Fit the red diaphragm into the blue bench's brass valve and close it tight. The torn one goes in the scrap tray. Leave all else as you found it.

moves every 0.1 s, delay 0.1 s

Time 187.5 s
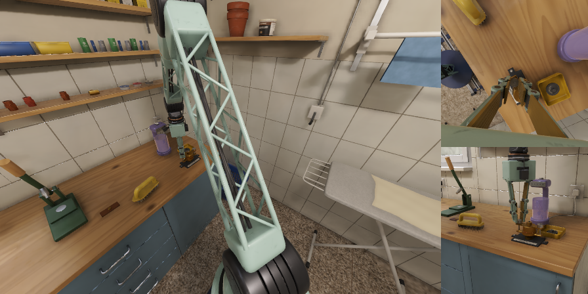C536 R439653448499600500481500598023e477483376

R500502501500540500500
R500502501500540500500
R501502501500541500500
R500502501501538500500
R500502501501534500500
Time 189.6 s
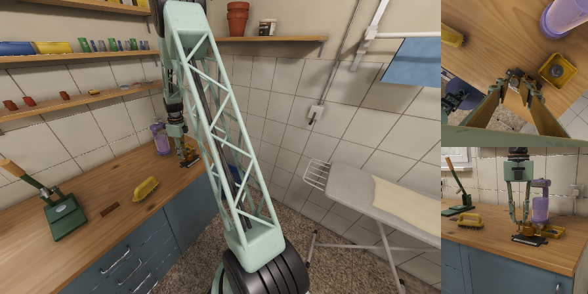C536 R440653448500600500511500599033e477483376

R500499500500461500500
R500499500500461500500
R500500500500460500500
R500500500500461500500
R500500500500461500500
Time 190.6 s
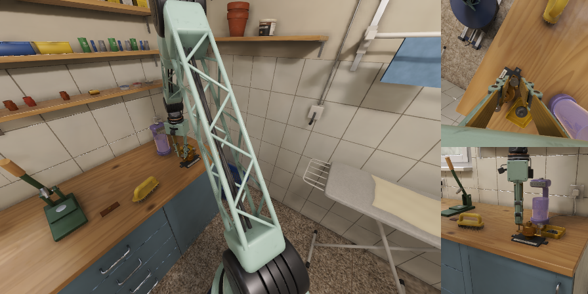C536 R440653448500600500401500517033e477483376

R500500500500459500500
R500500500500460500500
R500500500500461500500
R500500500500460500500
R500500500500459500500
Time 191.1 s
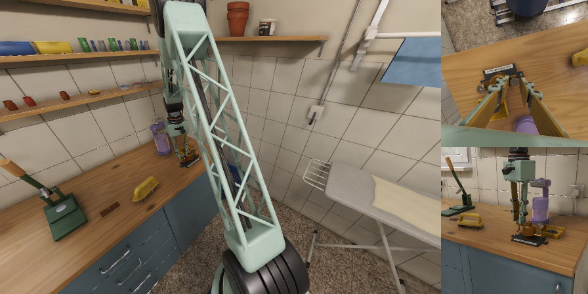C536 R440653448500600500413500450033e477483376

R500501500500459500500
R500500500500459500500
R500500500500459500500
R500500500500460500500
R500499500500460500500
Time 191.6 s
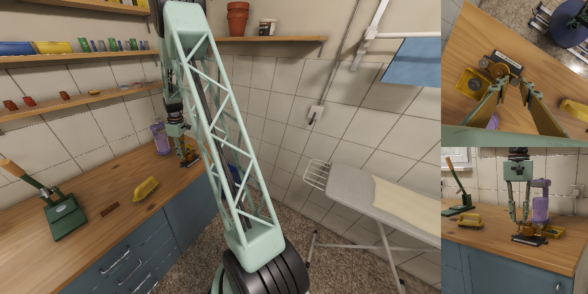C536 R440653448500600500481500402033e476483376

R500500500500459500500
R500500500500459500500
R500500500500459500500
R500500500500460500500
R500500500500461500500
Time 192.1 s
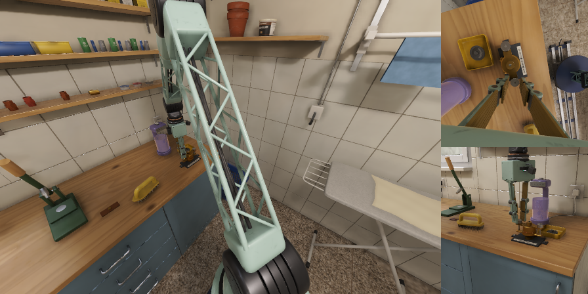C536 R440653448501600500556500417033e476483375

R500500500500461500500
R500500500499461500500
R500500500499466500500
R500500501500473501467
R500500500500483501500
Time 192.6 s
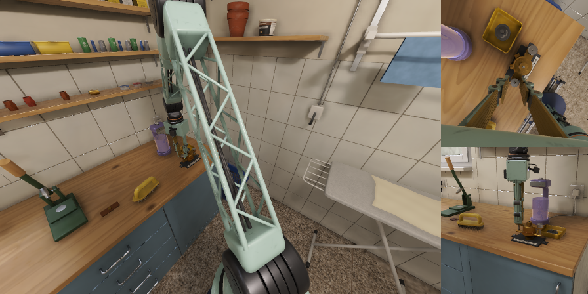C536 R440653448501600500597499474033e476483375

R500500500500492500500
R500500500
hold
hold
R500500500500500500500
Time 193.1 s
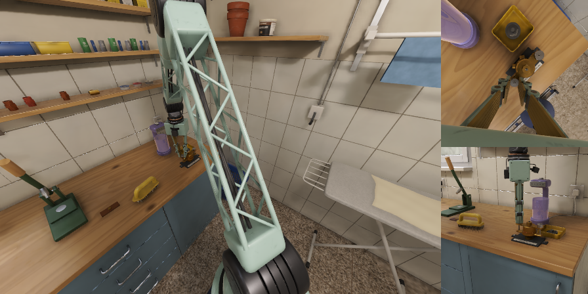C536 R440653448500600500600500491023e477483376

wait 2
R499500500500512500500
R499500500500525500500
R500500500500534500500
R500500500500538500500
R499500500500539500500
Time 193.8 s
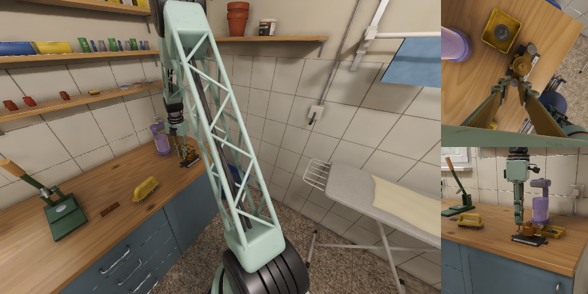C536 R440653448500600500592500460023e477483376

R499500500500539500500
R499500500500540500500
R499500501500541500500
R499500501500541500500
R499500501500540500500
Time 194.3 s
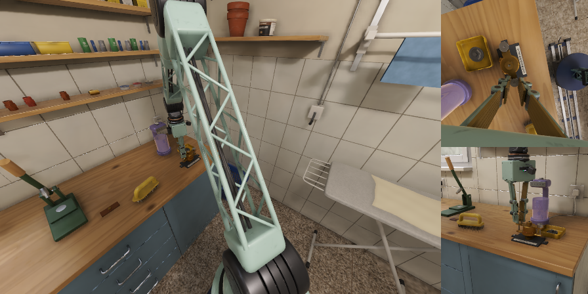C536 R440653448500600500539500408023e477483376

R499500501500539500500
R499500501500539500500
R499500501500540500500
R499500501500540500500
R499500501500540500500
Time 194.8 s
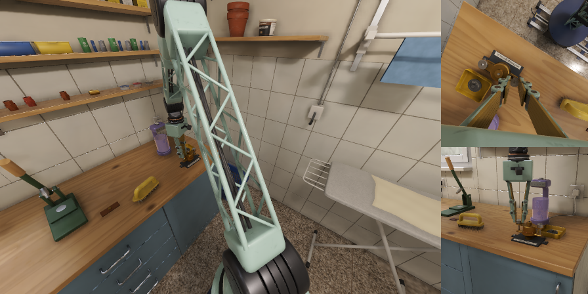C536 R440653448500600500465500406023e477483376

R499500501500540500500
R499500501500541500500
R499500501500540500500
R499500502500539500500
R499500502500539500500
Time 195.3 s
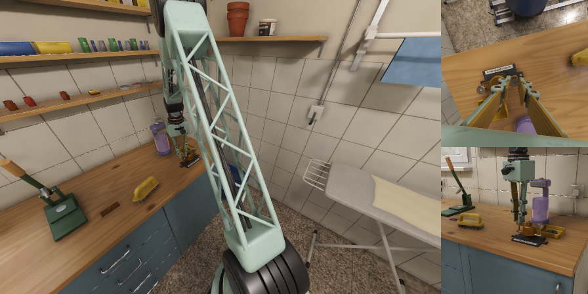C536 R440653448500600500410500457023e477483376

R499500502500540500500
R499500502500540500500
R499500502500539500500
R500500502501539500500
R500500502501539499500
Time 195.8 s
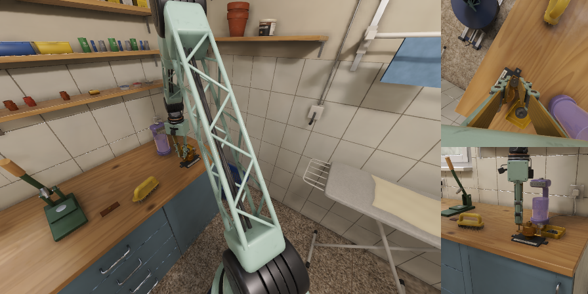C536 R440653448500600499405500530023e477483376

R500500502500540499500
R500500501500540500500
R500500501500539500500
R500500501501539500500
R500500501501539500500
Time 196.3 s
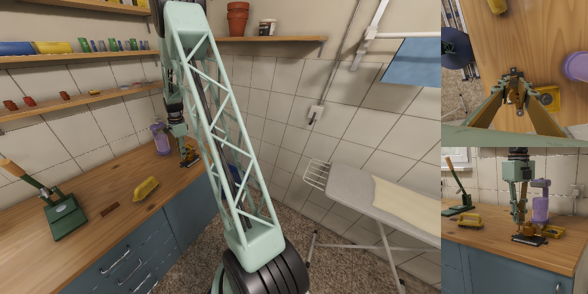C536 R440653448500600499451501587023e477483376

R500500501500539500500
R500500501500540500500
R500500501501540500500
R500500501501539500500
R500500501500539500500
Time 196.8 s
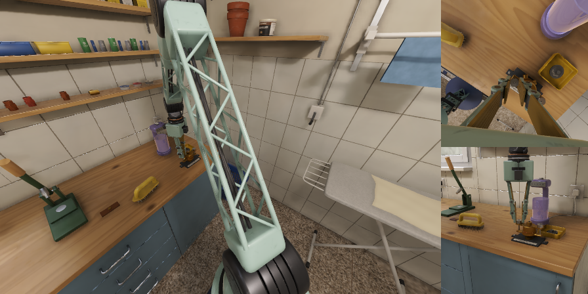C536 R440653448500600500517500598023e477483376

R500500501500537499500
R500500501500532499510
R500500500501522500500
hold
hold
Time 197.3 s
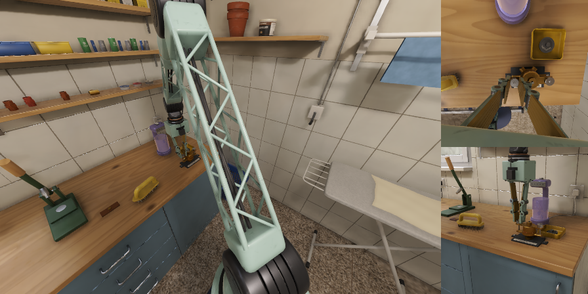C536 R440653448500600499575500566023e477483376

hold
R500500500
R500500500500500500500
hold
hold
R500500500500488500500
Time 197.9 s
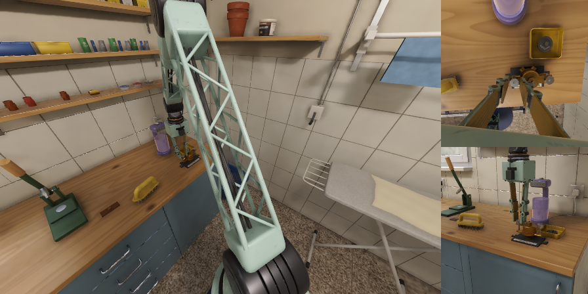C536 R440653448500600500577500564033e477483375

R500500500500475500500
R500500500500466500500
R500500500500462500500
R500500500500461500500
R500500500500461500500
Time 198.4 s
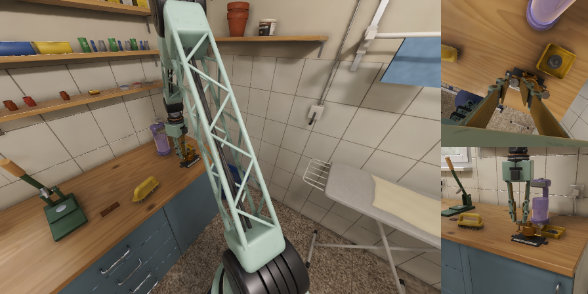C536 R440653448500600500533500594033e477483375

R500500500500460500500
R500500500500460500500
R500500500500461500500
R500500500499461500500
R500500500499461500500
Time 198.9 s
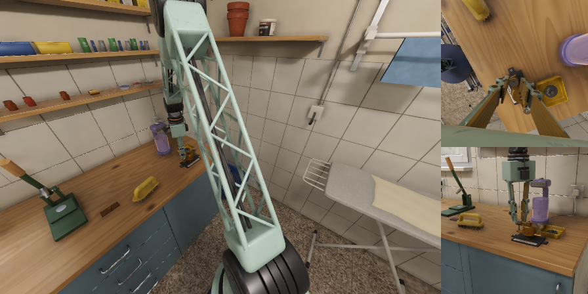C536 R440653448500600500459500591033e477483375

R500500500500461500500
R500500500500461500500
R500500500500461500500
R500500501500461500500
R500500500500461500500
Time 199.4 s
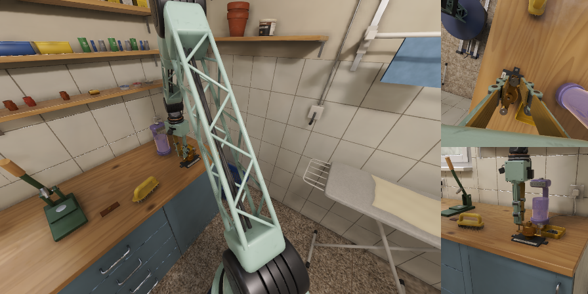C536 R440653448500600500408500539033e477483376

R500500500500460500500
R500500500500460500500
R500500500500460500500
R500500500500460500500
R500500500500460500500
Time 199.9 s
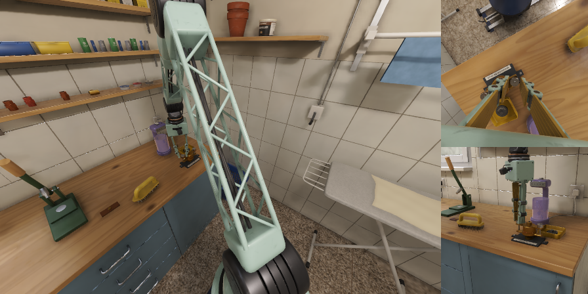C536 R440653448500600500406500465033e477483376

R500500500500460500500
R500500500500460500500
R500500500500461500500
R500500500500461500500
R500500500500461500500
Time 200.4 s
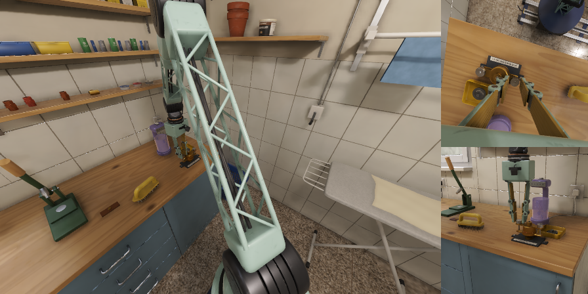C536 R440653448500600500456500410033e476483376

R500500500500461500500
R500500500500460500500
R500500500499459500500
R500500500499460500500
R500500500500460500500
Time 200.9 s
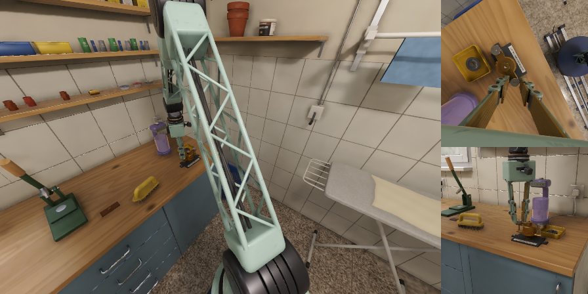C536 R440653448501600500531499405033e476483376

R500500500500460500500
R500500500500461501500
R500500500500461501500
R500500500500461500500
R500500500500465500500
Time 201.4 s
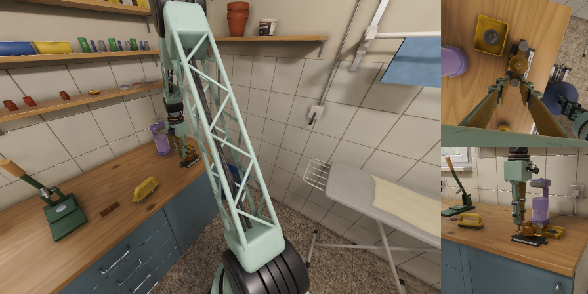C536 R440653448500600500588500452033e477483376

R500500500500470500467
R500499500500480500500
R499500500500490500500
R500500501500496500500
hold
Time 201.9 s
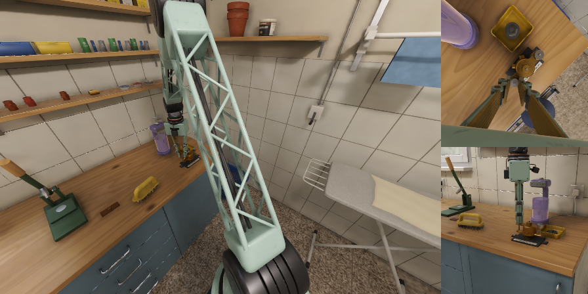C536 R440653448500600500599500490023e476483376

hold
R499500500500513500500
R499500500500526500500
R500500500500534500500
R500500500500538500500
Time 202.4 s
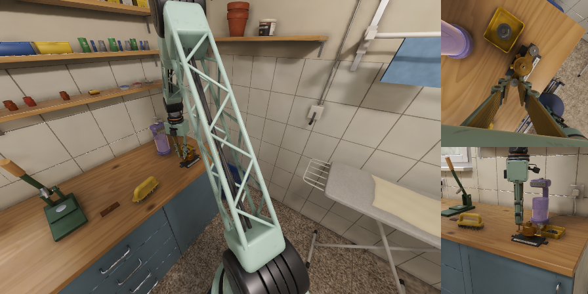C536 R440653448500600500594500467023e476483376

R499500500500541500500
R499500500500541500500
R499500501500541500500
R499500501500540500500
R499500501500540500500
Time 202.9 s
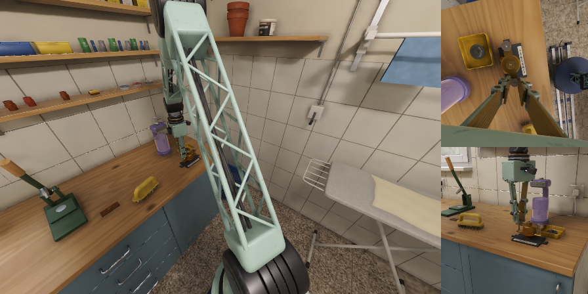C536 R440653448500600500552500414023e477483376

R499500501500540500500
R499500501500539500500
R499500501500539499500
R499500501500540499500
R499500501500540500500
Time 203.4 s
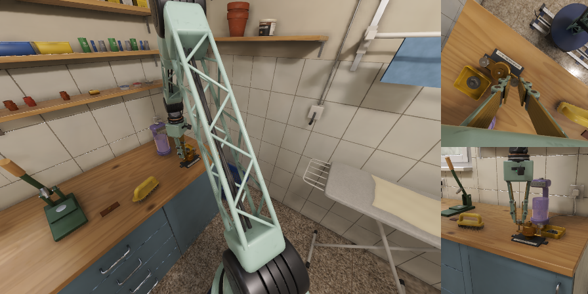C536 R440653448501600499472499404023e477483376

R499500501501540501500
R499500501501540500500
R499500501501541500500
R499500501501540500500
R499500501501540500500
